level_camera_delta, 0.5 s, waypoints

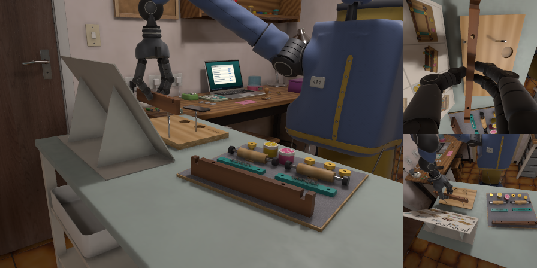R -156 178 1044, 0 100 0, 83 0 55, 10, tips 0 -16 176, 15 16 178, -15 16 178. Base. Camera 319, 0 29 96, 100 0 0

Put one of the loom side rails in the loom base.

R499498499500544500490t500520490i500484494m500484493 B500500500
